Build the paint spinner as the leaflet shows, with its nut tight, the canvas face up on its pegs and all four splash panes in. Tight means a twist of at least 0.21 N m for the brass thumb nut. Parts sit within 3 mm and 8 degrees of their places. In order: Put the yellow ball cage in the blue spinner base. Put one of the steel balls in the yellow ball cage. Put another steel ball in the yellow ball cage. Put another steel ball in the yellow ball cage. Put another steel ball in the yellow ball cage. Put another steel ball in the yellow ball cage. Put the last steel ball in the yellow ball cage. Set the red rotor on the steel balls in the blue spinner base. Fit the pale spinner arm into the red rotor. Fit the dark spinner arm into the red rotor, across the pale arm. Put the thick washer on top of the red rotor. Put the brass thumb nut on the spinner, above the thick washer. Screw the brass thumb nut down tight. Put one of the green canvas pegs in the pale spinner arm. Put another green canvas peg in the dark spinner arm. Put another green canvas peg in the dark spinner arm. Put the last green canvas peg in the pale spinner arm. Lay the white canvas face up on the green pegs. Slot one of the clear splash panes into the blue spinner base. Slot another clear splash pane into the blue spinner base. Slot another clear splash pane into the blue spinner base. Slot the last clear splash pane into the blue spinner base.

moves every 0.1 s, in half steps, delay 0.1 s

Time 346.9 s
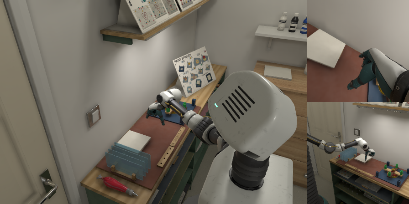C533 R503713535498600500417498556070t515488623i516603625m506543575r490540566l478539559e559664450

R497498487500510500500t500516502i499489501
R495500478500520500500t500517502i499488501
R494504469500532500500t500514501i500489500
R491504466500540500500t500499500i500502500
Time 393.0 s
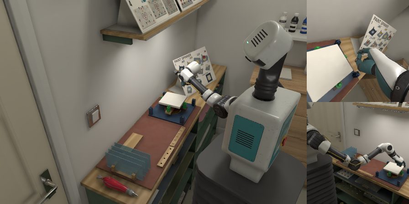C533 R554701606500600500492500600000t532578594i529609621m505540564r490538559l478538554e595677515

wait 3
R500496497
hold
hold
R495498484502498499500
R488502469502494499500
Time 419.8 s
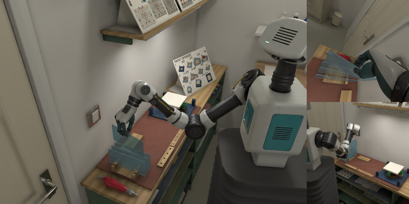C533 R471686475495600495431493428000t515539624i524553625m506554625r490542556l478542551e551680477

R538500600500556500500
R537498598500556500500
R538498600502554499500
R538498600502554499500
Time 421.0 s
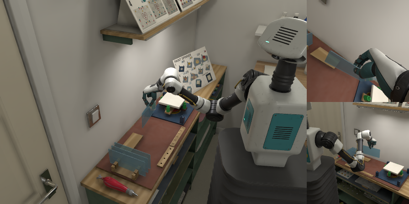C533 R496687540493600503409493540000t515539624i524553625m506554625r490542556l478542551e585688522

R550498596500554500500
R552498594502554499500
R553498593502554499500
R555498592502552499500
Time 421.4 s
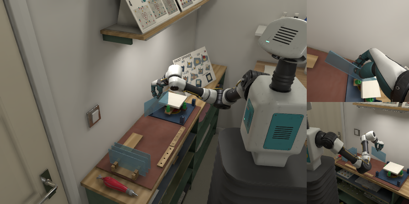C533 R507687561495600505431493572000t515539624i524553625m506554625r490542556l478542551e597679536

R556498591500552500500
R556496591500552500500
R559496591500554500500
R558496589502552499500
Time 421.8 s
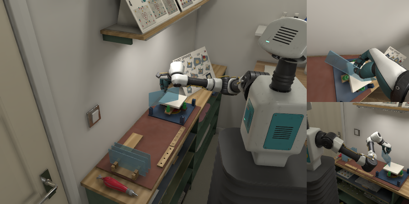C533 R519687581497600506462493592000t515539624i524553625m506554625r490542556l478542551e607665549

R558496589502552499500
R558498589500552500500
R557498588500550500500
R554496582502548499500
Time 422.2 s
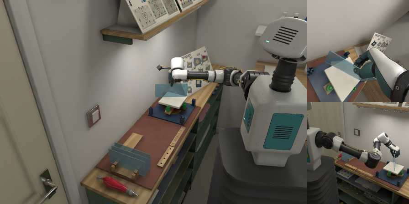C533 R531688601500600507500493600000t515539624i524553625m506554625r490542556l478542551e611653554

R551496574502544499500
R546500568502540499500
R539504559502534499500
R530516545502528499500
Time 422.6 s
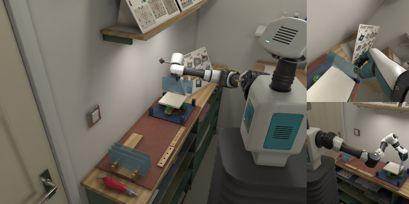C533 R541688617502600506530493595000t515539624i524553625m506554625r490542556l478542551e606656553

R523526533502520499500
R514532517502512499500
R509532508
R504526499500502500500
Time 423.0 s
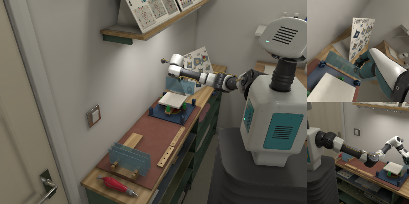C533 R545694624503600506543493590000t515539624i524553625m506554625r490542556l478542551e599660550

R503518498
R500508497
R500500497503500500500
hold
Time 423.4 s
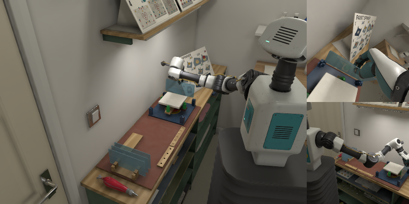C533 R546698624503600506543493590000t515539624i524553625m506554625r490542556l478542551e598662549

hold
R502496496
hold
hold
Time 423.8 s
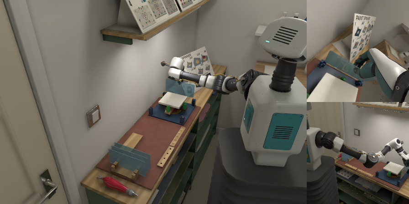C533 R546698624503600507544492590000t515539624i524553625m506554625r490542556l478542551e598663549

hold
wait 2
R499496496
hold
hold
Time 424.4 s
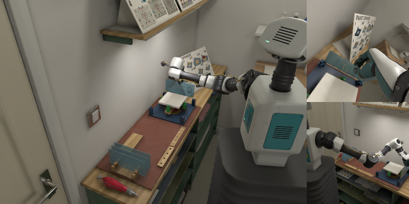C533 R546698624503600507544492590000t515539624i524553625m506554625r490542556l478542551e598663549

hold
hold
hold
hold
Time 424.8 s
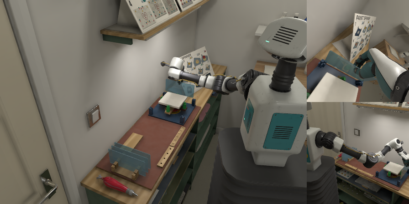C533 R545698624503600507544492590000t515539624i524553625m506554625r490542556l478542551e598663549

R503498498
R503502498497500500500
R503504498497502500500
R500504497
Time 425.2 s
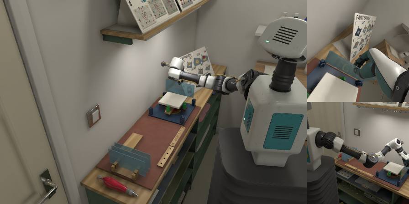C533 R546699624503600506544493590000t515539624i524553625m506554625r490542556l478542551e598663549

R502502499
R502500499
R503498498499500498500
hold
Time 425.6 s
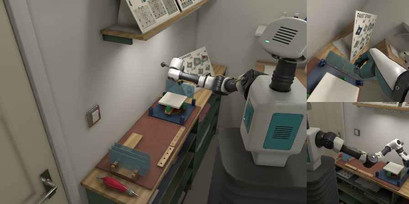C533 R546700625504600505544493589000t515539624i524553625m506554625r490542556l478542551e596664548

hold
hold
R502500496
R502504496
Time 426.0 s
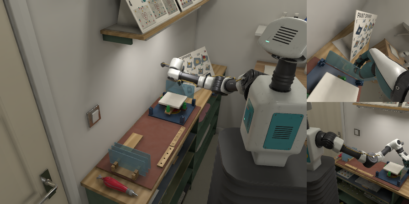C533 R546700625504600505544494589000t515539624i524553625m506554625r490542556l478542551e596664548

R500506497
R500506497
R500508497
R502508496
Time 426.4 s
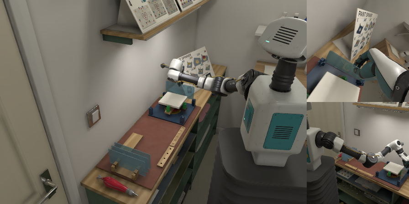C533 R546702624504600505544494589000t515539624i524553625m506554625r490542556l478542551e595664547

R502506496
R502506496
R502508496
R502508499
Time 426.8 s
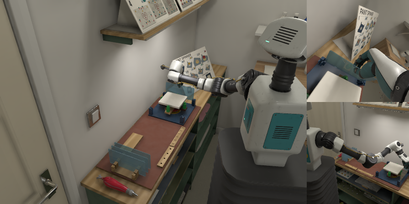C533 R546705624504600505544494589000t515539624i524553625m506554625r490542556l478542551e595665547

R502508499
R500506497
R502506496
R502506496
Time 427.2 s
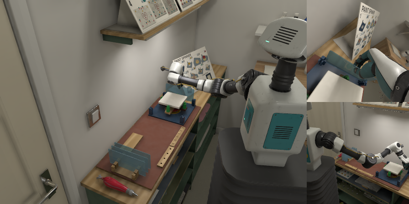C533 R546707625504600505544494589000t515539624i524553625m506554625r490542556l478542551e595666546

R502508496
R502508496
R500506497
R500506497
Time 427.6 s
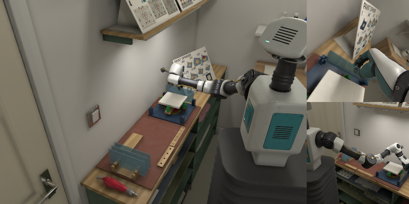C533 R546710624504600505544494589000t515539624i524553625m506554625r490542556l478542551e594667545

R500506497
R502508496
R502508496
R502508496
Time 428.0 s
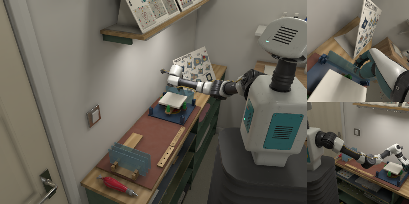C533 R546712624504600505544494589000t515539624i524553625m506554625r490542556l478542551e594668544

R500504497
hold
hold
hold
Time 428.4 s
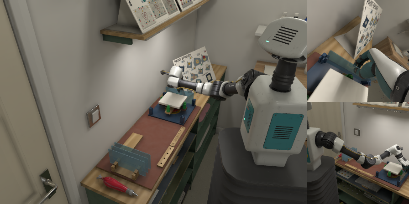C533 R545714624504600505544494589000t515539624i524553625m506553625r490542556l478542551e593669544

R503498498t501504498i499497499m500498499
Rt500499500i500499500m500499500
Rt500498500i500502500m500502500
Rt500497500i500504500m500504500
hold
Rt500499500i500504500m500503500r500499502l500499501
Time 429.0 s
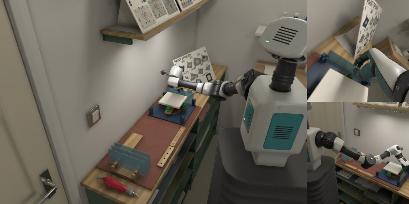C533 R546714624504600505544494589005t515536624i524556625m506556625r490542556l478542551e593669544

R500486497t500499500r500497503l500500503
R502470496m500502500r500499505l501498505
R497456490501496502500m500501500r500500504l501499503
R490452475501488502500t500500501m500500501r500500503l501498503
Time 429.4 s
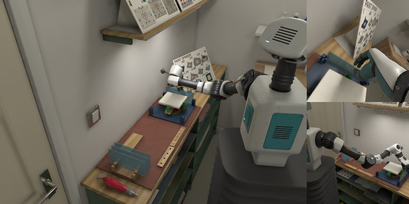C533 R546711624504600505544494590009t515535624i524559625m506559625r490540560l478540555e594668544

R479460451500474500500r500501504l501499503
R468478424500458500500
R460492407500448500500r500500502l500500502
R453498399500446500500r500500502
